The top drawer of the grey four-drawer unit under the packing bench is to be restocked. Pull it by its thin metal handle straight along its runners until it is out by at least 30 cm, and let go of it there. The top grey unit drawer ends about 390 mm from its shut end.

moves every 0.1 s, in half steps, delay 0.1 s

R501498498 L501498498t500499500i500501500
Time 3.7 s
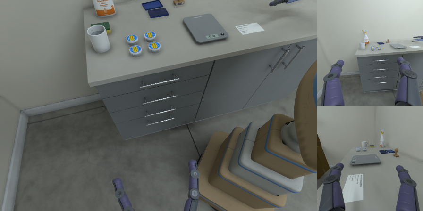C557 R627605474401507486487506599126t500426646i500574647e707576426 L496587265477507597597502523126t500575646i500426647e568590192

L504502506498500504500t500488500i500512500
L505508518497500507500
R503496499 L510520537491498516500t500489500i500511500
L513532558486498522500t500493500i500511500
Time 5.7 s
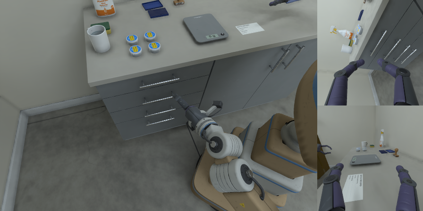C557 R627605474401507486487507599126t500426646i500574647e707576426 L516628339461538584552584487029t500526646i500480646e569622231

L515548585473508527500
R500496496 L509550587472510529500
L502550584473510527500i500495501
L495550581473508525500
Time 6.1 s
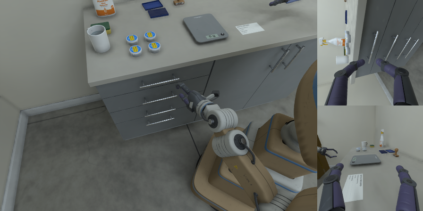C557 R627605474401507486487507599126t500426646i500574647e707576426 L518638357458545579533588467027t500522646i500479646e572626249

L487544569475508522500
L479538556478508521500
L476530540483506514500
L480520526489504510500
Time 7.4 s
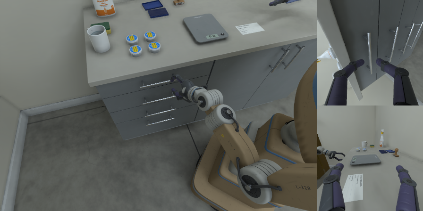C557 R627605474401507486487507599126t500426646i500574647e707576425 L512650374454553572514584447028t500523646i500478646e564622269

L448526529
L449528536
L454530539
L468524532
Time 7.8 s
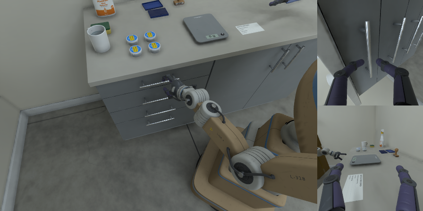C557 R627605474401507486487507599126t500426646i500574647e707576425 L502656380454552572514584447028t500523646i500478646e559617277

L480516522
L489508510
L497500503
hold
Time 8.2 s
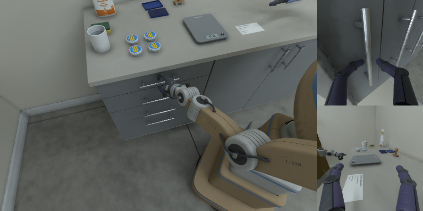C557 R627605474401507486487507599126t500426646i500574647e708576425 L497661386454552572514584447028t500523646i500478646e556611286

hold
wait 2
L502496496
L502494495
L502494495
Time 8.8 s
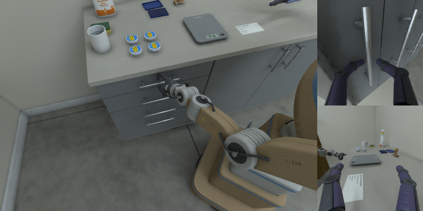C557 R627605474401507486487507599126t500426646i500574647e708576425 L497660386454553572514584447028t500523646i500478646e556611286

hold
hold
Lt500494500i500504500
Li500505500
Lt500494500
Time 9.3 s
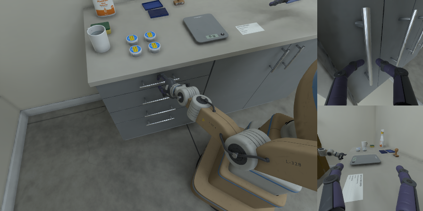C557 R627605474401507486487507599126t500426646i500574647e708576425 L497660386454553572514584447024t500520646i500479646e556611286

Lt500494500i500505500
Lt500494500i500505500
Lt500494500i500505500
Lt500494500i500505500
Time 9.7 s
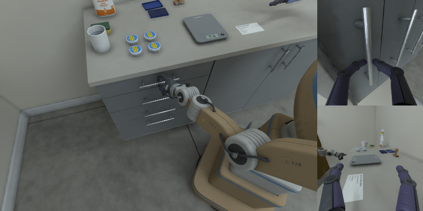C557 R627605474401507486487507599126t500426646i500574647e708576425 L497660386454553572514584447011t500512646i500485647e556611286

Lt500494500i500505500
Lt500499499i500505500
Lt500490495i500514494
Lt500479488i500529483
Lt500470481i500539472
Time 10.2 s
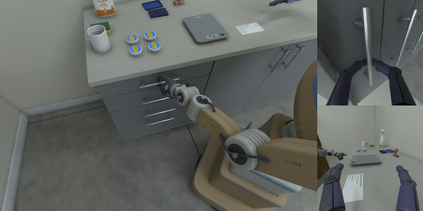C557 R627605474401507486487507599126t500426646i500574647e708576425 L497660386454553572514584447004t500510647i500489647e556611286

Lt500472482
L504492486t500473483
L509490475
L514490454
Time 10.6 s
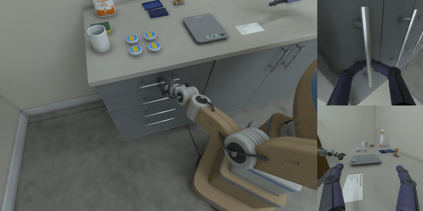C557 R627605475401507486487507599126t500426646i500574647e708576425 L497661386455553572514584447000t500505644i500492645e556611286

L519490432
L524490410499498502500
L527488405498496504500
L528488403498496504500t500475484i500531477
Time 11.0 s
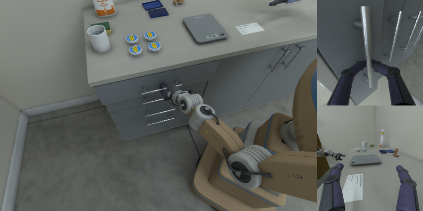C557 R627605474401507486486507599126t500426646i500574647e708576425 L500661375454554571514583446000t500504644i500497643e559619273

L527488400497494503500
L527490394497494503500
L528490392496494505500i500532477e526508402
L529490390496494505500
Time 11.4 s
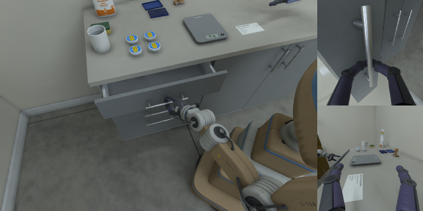C557 R627605475401507486486507599126t500426646i500574647e708576425 L505661355451555568515582444000t500505645i500496644e566624254

L528490392496494505500
L526492391497492503500t500472482i500533476
L525492393497492503500
L525492395496494505500
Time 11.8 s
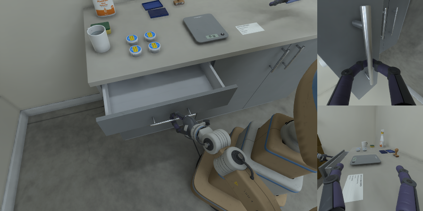C557 R627605474401507486486507599126t500426646i500574647e707576425 L511661334447556564515580442000t500506645i500496644e572624235

L523492399496494505500
L520492410497494503500
L516492424497494503500
L509492445
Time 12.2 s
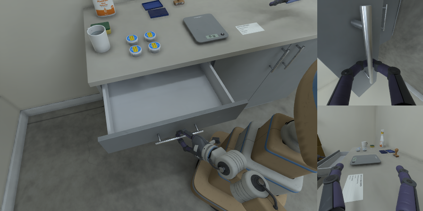C557 R627605474401507486486507599126t500426646i500574647e707576426 L516661314444557560516579440000t500506645i500496644e578618218

L504492462
L500492480499498502500
hold
hold
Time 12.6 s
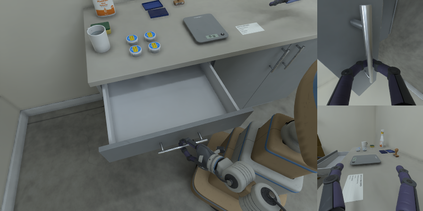C557 R627605474401507486487507599126t500426646i500574647e707576426 L518661307442557558516578439000t500506645i500496644e580615212

hold
Lt500481488i500524484
Lt500500497i500503497
Lt500515500i500484502
Lt500516501i500481503
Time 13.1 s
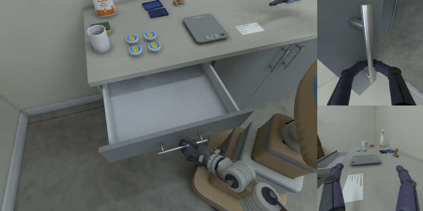C557 R627605474401507486487507599126t500426646i500574647e707576426 L518661307442557558516578439000t500509645i500496644e581615212

Lt500515501i500481503
L502500496t500508501i500490502
Lt500502500i500496500
L502498496
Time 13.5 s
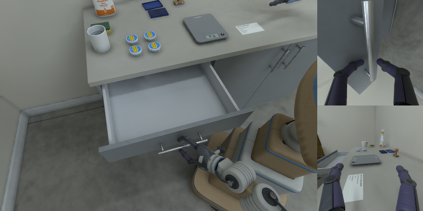C557 R627605474401507486487507599126t500426646i500574647e707576426 L518660306441557558516578439031t500525646i500477647e580615212

L502490486
L503480473
L501466452497498501500
L499456438494494504500
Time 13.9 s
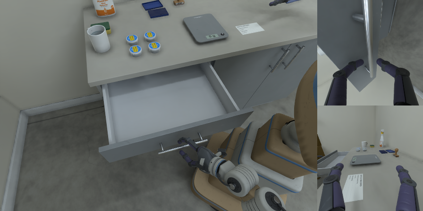C557 R627605474401507486487507599126t500426646i500574647e707576426 L518658303442557558516578439030t500524646i500477646e580613209

L489452427491492505500
L480456426491492505500
L477464437492494503500
L480476456495496502500
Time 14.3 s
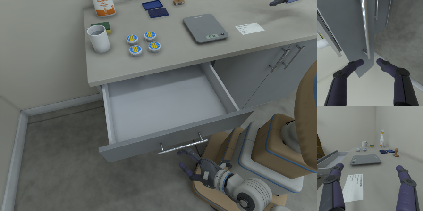C557 R627605474401507486486507599126t500426646i500574647e707576426 L515649288437558551517575436030t500524646i500477646e578602198

L486486476497496503500
L496494489
hold
hold
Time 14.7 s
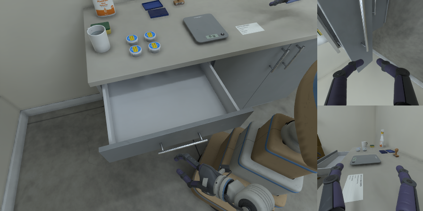C557 R627605474401507486487507599126t500426646i500574647e707576426 L513646284436559549517573434030t500524646i500477646e576597194

hold
hold
L499500497
hold
L499500497
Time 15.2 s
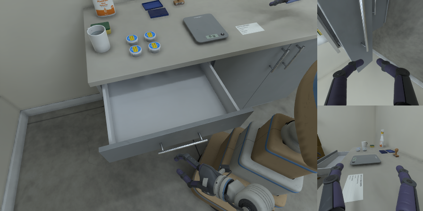C557 R627605474401507486487507599126t500426646i500574647e707576426 L513647284435559549517573434030t500524646i500477646e576597195

hold
hold
hold
hold
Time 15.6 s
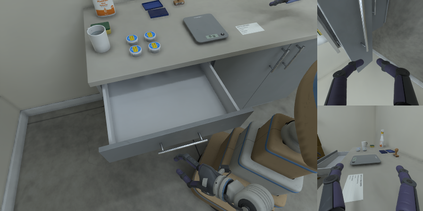C557 R627605474401507486487507599126t500426646i500574647e707576426 L513647284435559549517573434030t500524646i500477646e576597195

hold
hold
hold
hold
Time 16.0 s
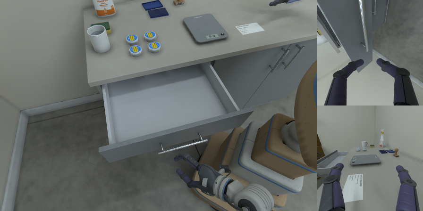C557 R627605474401507486487507599126t500426646i500574647e707576426 L513647284435559549517573434030t500524646i500477646e576597195

done
